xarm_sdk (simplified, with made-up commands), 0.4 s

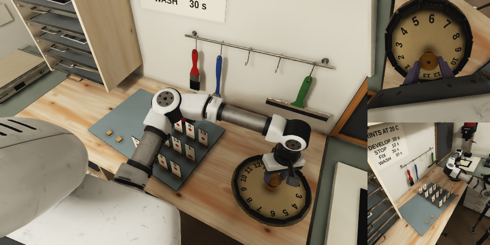R 560 -394 145, 0 0 -100, -45 89 0, 46. Base. Camera 119 -261 844, 63 25 -74, 31 -95 -5
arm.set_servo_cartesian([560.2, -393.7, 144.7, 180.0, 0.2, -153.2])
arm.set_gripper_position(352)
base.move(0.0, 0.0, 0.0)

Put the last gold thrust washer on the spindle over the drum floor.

arm.set_servo_cartesian([560.1, -393.7, 133.5, 180.0, 0.2, -153.2])
arm.set_gripper_position(275)
base.move(-0.2, 0.0, 0.0)
